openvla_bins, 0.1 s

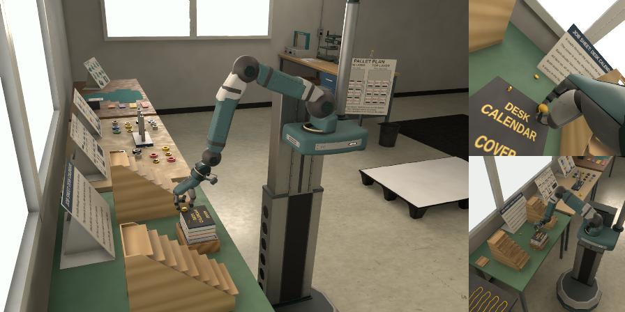R -198 209 1544, -2 92 38, -97 8 -23, 10, tips 16 29 124, 16 63 126, 7 45 70. Base. Camera 1750, 2 -92 -38

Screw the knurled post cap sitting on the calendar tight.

128 128 128 128 128 128 43 127 128 128 128 128 128 128 128 128 128 128 128
